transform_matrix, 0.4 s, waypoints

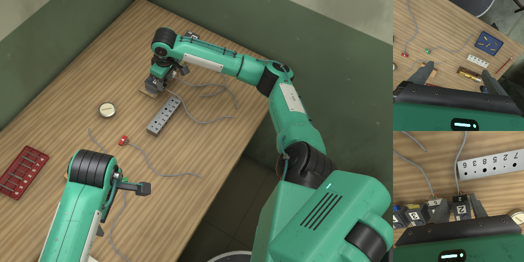R 545 -609 73, 0 -1 -100, 26 97 -1, 52. L 499 -48 315, 0 0 -100, 0 100 0, 110. Base. Camera 276 192 1184, 8 -50 -86, -96 -26 6
right matrix: -0.966 0.260 0.002 0.545 0.260 0.966 -0.009 -0.609 -0.004 -0.008 -1.000 0.073; gripper: 0.052
left matrix: -1.000 0.000 -0.001 0.499 0.000 1.000 0.003 -0.048 0.001 0.003 -1.000 0.315; gripper: 0.110
base: 0.000 0.000 0.000

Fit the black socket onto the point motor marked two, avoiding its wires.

right matrix: -0.963 0.268 -0.001 0.520 0.268 0.963 -0.003 -0.600 0.000 -0.004 -1.000 0.141; gripper: 0.088
left matrix: -1.000 0.000 0.000 0.499 0.000 1.000 0.001 -0.048 0.000 0.001 -1.000 0.315
